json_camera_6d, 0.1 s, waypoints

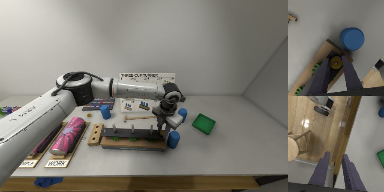R 379 160 191, 0 79 61, -12 -61 79, 30. L 97 193 506, 0 79 62, 67 45 -58, 29. Base. Head 10 38. Camera 573, 0 -79 -61
{"right": {"position": [0.379, 0.160, 0.191], "rotation": [-0.993, 0.072, -0.092, -0.117, -0.607, 0.786], "gripper": 0.030}, "left": {"position": [0.097, 0.193, 0.506], "rotation": [0.739, -0.417, 0.530, 0.674, 0.455, -0.582], "gripper": 0.029}, "base": [0.000, 0.000, 0.000], "head": [0.167, 0.662]}

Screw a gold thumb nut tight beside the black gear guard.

{"right": {"position": [0.379, 0.160, 0.191], "rotation": [-0.992, 0.078, -0.101, -0.127, -0.605, 0.786], "gripper": 0.030}, "left": {"position": [0.097, 0.192, 0.506], "rotation": [0.966, -0.155, 0.206, 0.258, 0.598, -0.759], "gripper": 0.000}, "base": [0.000, 0.000, 0.000], "head": [0.164, 0.662]}
